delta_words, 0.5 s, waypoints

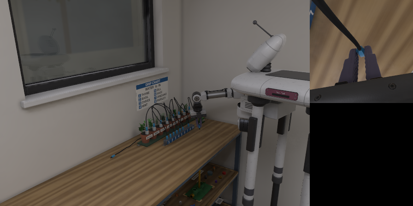R 307 709 1781, 11 99 7, 99 -11 1, 13. Base. Camera 1660, -1 28 96, 100 3 0

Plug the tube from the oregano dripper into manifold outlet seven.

R left 14 up 4 away 17 tipaway 19 ccw 27 tipleft 8 close 13 B500500500
